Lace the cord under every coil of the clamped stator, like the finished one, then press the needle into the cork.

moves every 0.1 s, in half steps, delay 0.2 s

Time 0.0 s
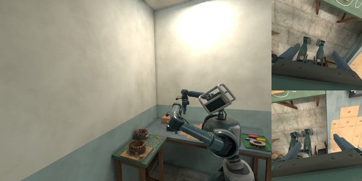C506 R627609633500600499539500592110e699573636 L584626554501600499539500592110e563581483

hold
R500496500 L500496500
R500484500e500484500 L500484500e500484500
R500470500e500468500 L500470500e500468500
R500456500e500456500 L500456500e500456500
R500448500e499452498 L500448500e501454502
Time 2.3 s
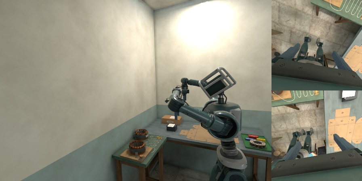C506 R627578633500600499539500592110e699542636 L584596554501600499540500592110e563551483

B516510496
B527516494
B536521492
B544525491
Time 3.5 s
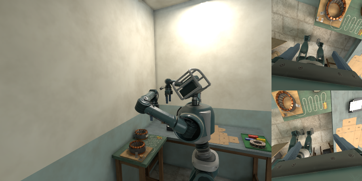C506 R577578630500600499547500588110e650542627 L528596555501600499547500588110e501551486

B546527490
B539523491
B531518493
B523513495
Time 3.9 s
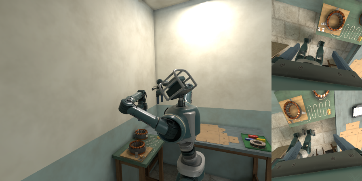C506 R556578630501600499550500587110e630542625 L505596557501600499550500587110e478551488

B514507497
hold
hold
hold
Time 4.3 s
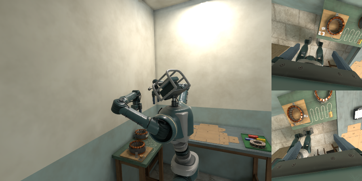C506 R551578631501600499550500587110e624542624 L499596558501600499550500586110e470551489

hold
hold
hold
hold
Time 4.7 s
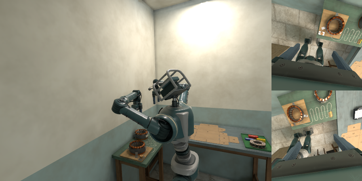C506 R552578631500600499550500587110e624542624 L500596557501600499550500586110e470551489

R509510506500510500460 L497498492
R521522512500524500460 L490496483
R539542524500544500460 L481490467
R555558532500564500460e553542494 L475486454
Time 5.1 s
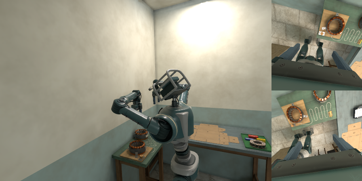C506 R554581632500600499560500580091e626544625 L498595555501600499550500586110e469551487

R567572538500576500460e564544483 L469484443
R571576540501582502461e567544477 L466484438
R573582543500588500500e565528463 L463484435
R577586546500592500500e556500445 L462482434
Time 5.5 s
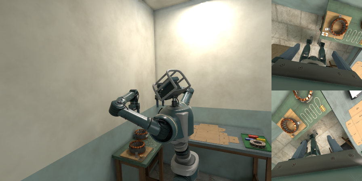C506 R568596640499600499593501537055e638554623 L492592543501600500550500586110e467552476

R570590546500594500500 L461482432
R553594546500594500500 L460480430e504504426
R525602549499592498500 L459480429e514492421
R497608551500588497500 L459480429e517496424
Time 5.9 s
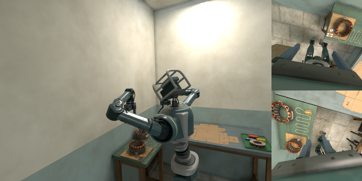C506 R580616650499600500596501471039e647554614 L484588529501600500550500586110e466554461

R472610550502584499500 L462482434e517500431
R455612550500582500500 L466486443e520498442
R446614549501582502500 L476488456e516498457
R445616550501582502500 L483492470
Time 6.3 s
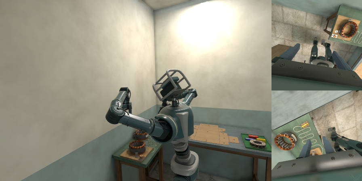C506 R575639660500600499562499422039e639558624 L476585516501600500550500586110e470553446

R443616551501582502500 L490496483
R445616550500584500500
R449612549500580500500
R453608548501576502500
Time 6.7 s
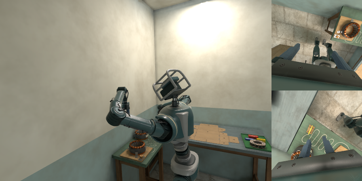C506 R565660669500600500515500401039e629581637 L474584513501600500550500586110e471554442

R463594544501564502500
R475576538501552502500e458570503
R488552528501536502500e470542502
R496530518501520502500
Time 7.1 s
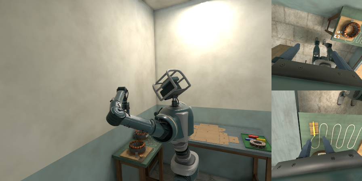C506 R558681678500600500465500406039e619605639 L474584513501600499550500586110e471554442

R499516508500508500500
hold
hold
hold
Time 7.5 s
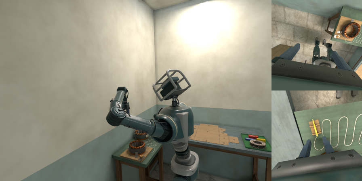C506 R557684680500600500460500409039e617608639 L474584513501600499550500586110e471554442

R500504500500500500479
R492526503500498500500
R484550504500496500480
R485552503500496500500
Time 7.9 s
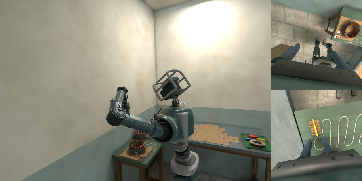C506 R556687680500600500460500408020e616610639 L474584513501600500550500586110e471554442

R494540502
R500522500
R503514498
R508506497
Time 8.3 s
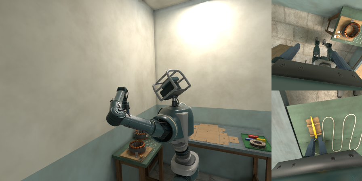C506 R555695680500600500462500408014e612615638 L474584513501600499550500586110e471554442

R509502496500500500486
hold
hold
R500500500
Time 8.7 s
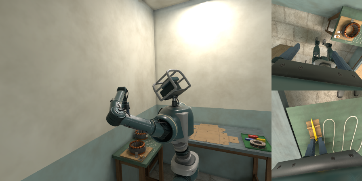C506 R556695680500600500462500408006e613614638 L474584513501600499550500586110e471554442

R500498500
R500486500
R498474501
R502468499500498500500
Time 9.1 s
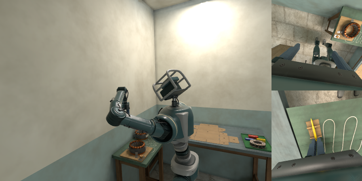C506 R556694680500600500462500408005e614614638 L474584513501600499550500586110e471554442

R507468493500494500500
R514456485500484500500
R517442473500474500500
R509440451500460500500
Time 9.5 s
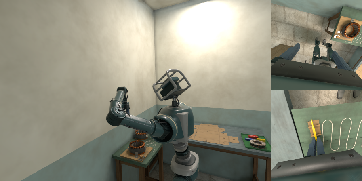C506 R557687679500600500467500406005e617609639 L474584513501600499550500586110e471554442

R496448429499448498500
R478464408499434498500
R465478392499424498500
R458488383499418498500
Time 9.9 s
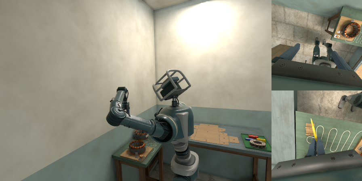C506 R557676665500600501502501400005e624598639 L474584513501600499550500586110e471554442

R455490379499416498500
R454490378499414498500
R452490379500416500500
R454490381500418500500
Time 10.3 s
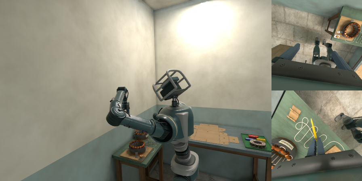C506 R546673637500600501565500424005e621602639 L474584513501600499550500586110e471554442

R454490381499416498500
R454490381499416498500
R453490383499418498500
R457490393500426500500
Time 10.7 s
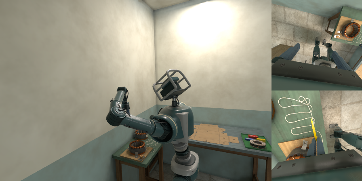C506 R538671615500600501595500468005e610616638 L474584513501600499550500586110e471554442

R463492408500436500500
R475494434498454501500
R484496457497470500500
R493498480499486498500
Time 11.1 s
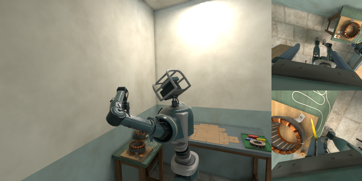C506 R530669596500600501599500513005e594626635 L474584513501600499550500586110e471554442

R498500494
hold
hold
hold
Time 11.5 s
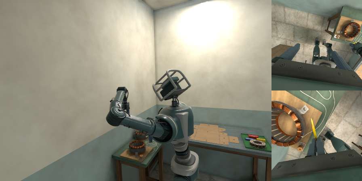C506 R530668593501600500598499520005e591627635 L474584513501600499550500586110e471554442

hold
hold
hold
hold
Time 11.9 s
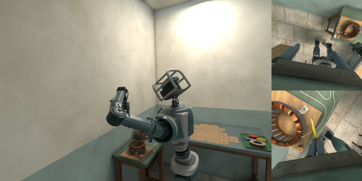C506 R530668594501600500598499519005e591627635 L474584513501600499550500586110e471554442

hold
hold
hold
hold
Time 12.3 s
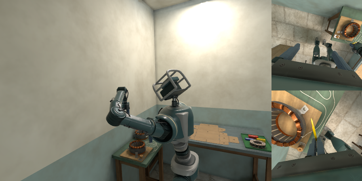C506 R530668594501600500598499519005e591627635 L474584513501600499550500586110e471554442

hold
R498508487500484500500
R496518471500466500500
R492528451500446500500
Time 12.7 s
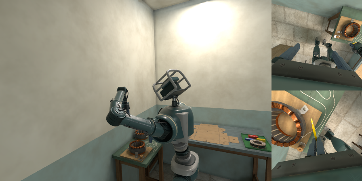C506 R529670592500600500596500527005e591627635 L474584513501600499550500586110e471554442

R490534441498434501500
R490536441500430500500
R488534449500438500500
R488526469500460500500
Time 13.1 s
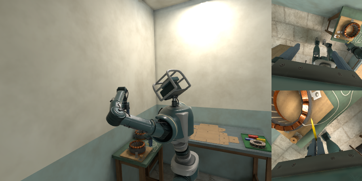C506 R527676580500600500574500567005e584631631 L474584513501600499550500586110e471554442

R485516493500480500500
R476506515
R465502530
R456500539
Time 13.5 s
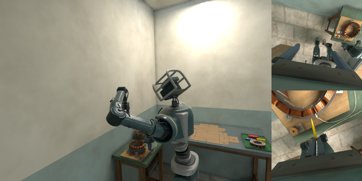C506 R524679579500600500564500577005e579632630 L474584513501600499550500586110e471554442

R453500541
R447498546 L498500501
R447496543505502511510
R456496534507502513508
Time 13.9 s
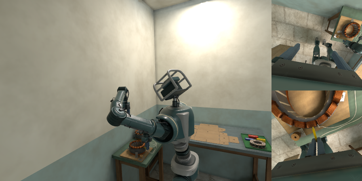C506 R520680583505600497564499577006e577630630 L475583512500600500550500586110e471554442

hold
R497502502502500503500
R498496501502500503503
R498476501
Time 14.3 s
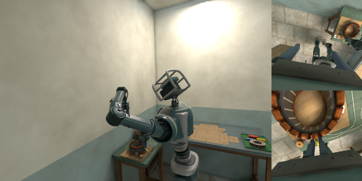C506 R514680588501600499564500576014e576629631 L474584513501600499550500586110e471554442

R496454505
R475458523
R453478541
R449496542
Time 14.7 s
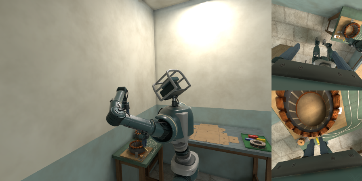C506 R512673589500600500564500576018e574627632 L474584513501600500550500586110e471554442

R462502532
R482502516
hold
R500500500
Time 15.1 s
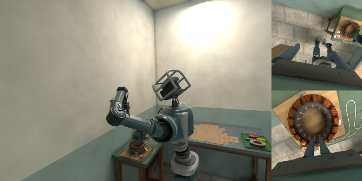C506 R504673596500600500564500577018e570625632 L474584513501600499550500586110e471554442

hold
R502500499501500502516
R509500491502500503500e508508497
R520500483505500506500
R535498470510500510500
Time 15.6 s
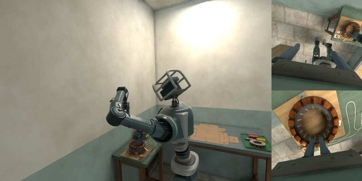C506 R504673596499600500564500577025e571625632 L474584513501600499550500586110e471554442

R548498458514498517500
R555504453517496520500
R553508457517498520500
R549512462517498520500
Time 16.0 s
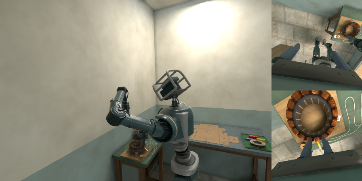C506 R514673588488599510563500577034e577628632 L474584513501600499550500586110e471554442

R542514465516498518500
R530512473512498513500
R518510484507498510500
R510506493
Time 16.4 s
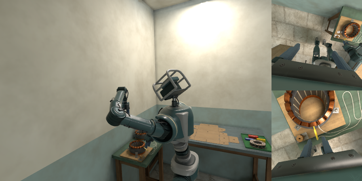C506 R522675581476595519562500578034e581632630 L474584513501600499550500586110e471554442

hold
hold
hold
R492518506502500499485
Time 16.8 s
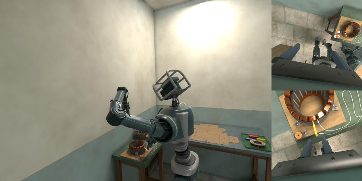C506 R524676580473594521562500579034e582632630 L474584513501600499550500586110e471554442

R488536511503500500500
R488540511
R491532509
R494520505
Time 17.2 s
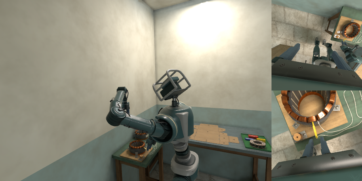C506 R522681581473594522562500579019e582633630 L474584513501600499550500586110e471554442

R497512502
hold
hold
hold
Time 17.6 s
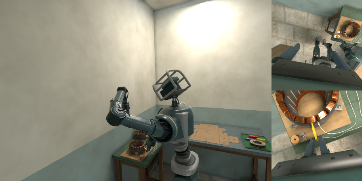C506 R521684582473594522562500579019e583633629 L474584513501600499550500586110e471554442

R500500500500500500482
hold
hold
hold
hold
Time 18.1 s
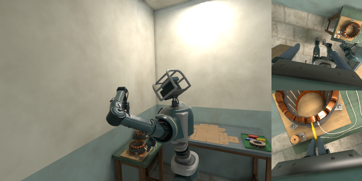C506 R521684582473594522562499579005e583633629 L474584513501600499550500586110e471554442

hold
R500496497496502495500
R502490496488502487500
R502486496481502477500
R503484498477504472500
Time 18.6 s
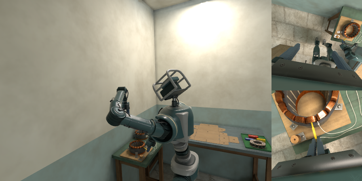C506 R521684582477595519563500578005e582633630 L474584513501600499550500586110e471554442

R502482499477504472500
R500482497480504475500
R496486501484502482500
R487494512491502491500
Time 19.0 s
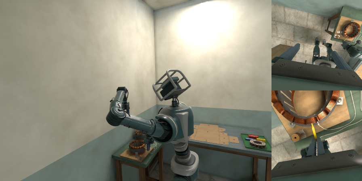C506 R522681581494600506564499577005e578630631 L474584513501600499550500586110e471554442

R476498522
R470500527500500500500
R470500524
R477502519
